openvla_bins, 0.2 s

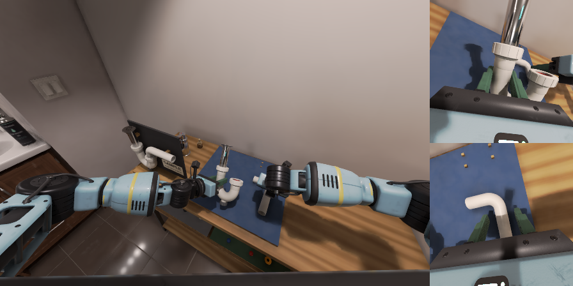R 242 201 624, 23 44 87, 87 31 -39, 55. L 26 159 628, 68 -4 73, 73 14 -67, 35. Base. Camera 1448, 0 -77 -64

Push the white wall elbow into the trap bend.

129 135 140 128 127 128 116 128 128 128 128 128 128 57 128 128 128
